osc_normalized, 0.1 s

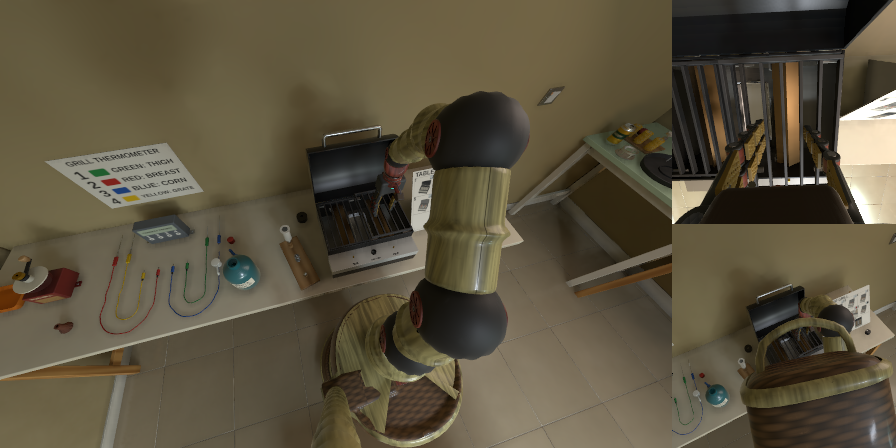R 502 -185 205, 0 1 -100, -6 -100 -1, 60. Base. Camera 44 165 949, 50 -16 -85, -31 -95 0

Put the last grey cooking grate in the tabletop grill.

[0.001, -0.003, -0.002, 0.000, 0.000, 0.000, 0.24, 0.000, 0.000, 0.000]
